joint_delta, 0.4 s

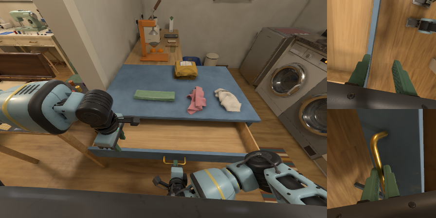R joints 73 17 -117 113 -11 -101 24, 359 -48 718, 79 -2 -61, 61 1 79, 10. L joints 114 49 -97 132 85 -85 -9, 368 185 916, 0 0 -100, -100 3 0, 40. Torso joints 427. Base. Head 3 48. Camera 183 4 1334, 67 3 -74, 5 -100 0

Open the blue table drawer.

R491497497511496489503490 L500501500502500500501500 B500500500
